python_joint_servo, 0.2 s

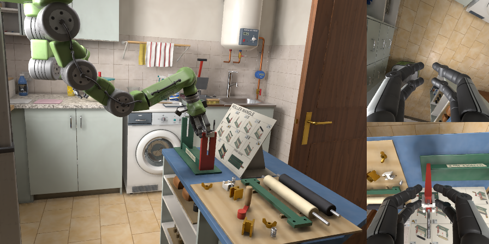R joints -1 20 21 72 135 116 66, 656 -213 190, 33 -11 -94, 25 97 -2, 22, tips 18 -18 146, 18 19 147, -18 21 147, -18 -19 146. L joints 59 0 72 40 121 146 -111, 326 598 239, 0 0 -100, 99 11 0, 16, tips 18 16 147, 18 -16 147, -18 -16 147, -18 16 147. Torso joints 830. Base. Camera -71 -1213 524, 52 83 -23, 85 -52 6
right.servo_j([-0.021, 0.354, 0.369, 1.265, 2.355, 2.022, 1.144])
right.gripper.move(0.022)
right.move_thumb(0.018, -0.018, 0.146)
right.move_index(0.018, 0.019, 0.147)
right.move_middle(-0.018, 0.021, 0.147)
right.move_ring(-0.018, -0.019, 0.146)
left.servo_j([1.023, -0.005, 1.263, 0.699, 2.117, 2.551, -1.935])
left.gripper.move(0.016)
left.move_thumb(0.018, 0.016, 0.147)
left.move_index(0.018, -0.016, 0.147)
left.move_middle(-0.018, -0.016, 0.147)
left.move_ring(-0.018, 0.016, 0.147)
torso.move(0.830)
base.move(0.000, 0.000, 0.000)

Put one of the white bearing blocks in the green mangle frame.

right.servo_j([-0.029, 0.317, 0.312, 1.295, 2.419, 1.862, 1.241])
right.move_thumb(0.018, -0.019, 0.147)
right.move_middle(-0.018, 0.006, 0.142)
right.move_ring(-0.018, -0.005, 0.141)
left.servo_j([1.022, -0.006, 1.263, 0.699, 2.117, 2.552, -1.934])
left.move_index(0.018, -0.015, 0.147)
